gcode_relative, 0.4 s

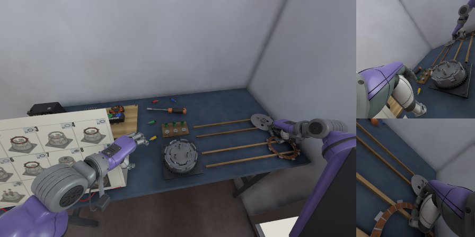R 371 -563 5, 0 -11 -99, 100 -5 0, 6, tips 18 31 107, 18 61 108, 6 44 67, -10 40 59. L 383 59 113, 28 -26 -92, -67 63 -39, 70, tips 15 -4 125, 21 -89 125, 4 -89 125, -12 -90 122. Base. Camera 132 -20 539, 65 -17 -74, -25 -97 0

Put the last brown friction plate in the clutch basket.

T1 G91 G1 X0.5 Y1.6 Z15.1 A0.0 B0.0 C0.0 S0.0
T1 M100 (middle) 0.0 0.0 -2.5
T1 M100 (ring) 0.0 1.0 -1.6
T2 G91 G1 X0.0 Y0.0 Z0.0 A0.0 B0.0 C0.0 S70.0
